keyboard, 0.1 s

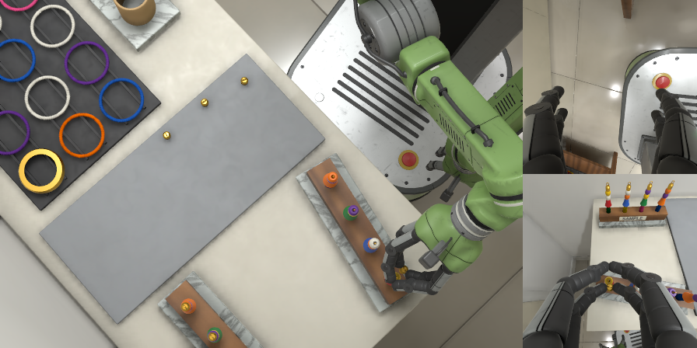R 199 1210 29, -47 77 -43, -68 0 74, 0, tips 18 -7 146, 18 6 146, -18 11 147, -18 -12 147. L 428 1753 245, 18 98 -10, -79 20 57, 126, tips 18 74 147, 18 -74 147, -18 -74 147, -18 74 147. Base. Camera 2146, 0 99 14, 100 0 0

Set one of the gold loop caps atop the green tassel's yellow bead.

R> d1 f1
